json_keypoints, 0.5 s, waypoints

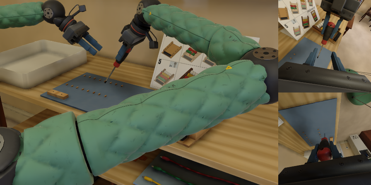R 741 -16 232, -5 54 -84, -100 -8 0, 33. L 707 81 248, 26 -72 -64, -94 -34 0, 46. Base. Camera -125 -674 611, 75 50 -44, 56 -83 0
{"right": {"points": [746.6, -81.7, 332.7, 767.3, -14.3, 232.1, 714.6, -18.5, 232.3]}, "left": {"points": [676.1, 167.9, 324.7, 676.5, 69.8, 248.1, 738.1, 92.1, 247.9]}, "base": [0.0, 0.0, 0.000]}

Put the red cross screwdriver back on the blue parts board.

{"right": {"points": [756.7, -57.5, 330.2, 742.6, 11.4, 232.5, 723.7, 4.7, 232.5]}, "left": {"points": [675.8, 168.1, 325.0, 676.5, 70.1, 248.3, 738.1, 92.5, 248.2]}, "base": [0.1, -0.4, 0.000]}
